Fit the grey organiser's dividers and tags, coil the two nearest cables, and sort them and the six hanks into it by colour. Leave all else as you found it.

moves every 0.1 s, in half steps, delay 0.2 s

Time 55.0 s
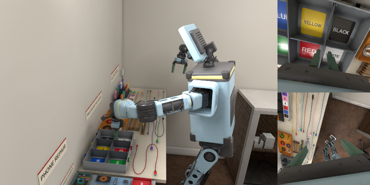C520 R593633739485599491591517539110e669613742 L474694573498600501510499599030e516619511

L571504580502500518500e485498532
L572504581502500518503
L572502581502500518500
L572504578502500518503
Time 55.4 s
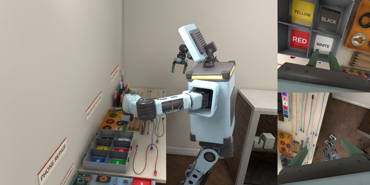C520 R592633739486599491591517539110e669613742 L488692589485599502511500599036e513618517

L572502578502500518500
L572502578502500518504
L572502581502500518500
L568502574502500515500e487510601
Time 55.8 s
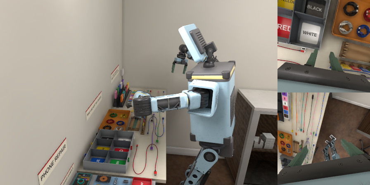C520 R592633739486599491591517539110e669613742 L504692606472596503511500599043e508621532

L542500546502500510500
hold
L500500500
hold
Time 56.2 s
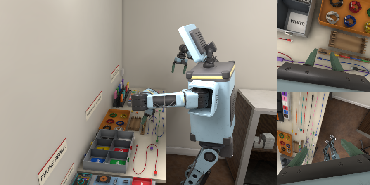C520 R593633739486599491591517539110e669613742 L515693618463593505511499599043e506622547

L500504500
L500516497
L498532496
L497536494
